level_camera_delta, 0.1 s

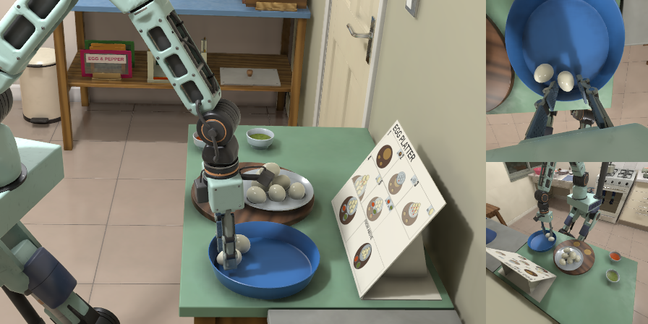R 4 778 1071, 8 100 2, 23 0 -97, 46. Camera 819, 2 48 88, 100 -5 0

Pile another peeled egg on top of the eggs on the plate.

R500503500500500500500
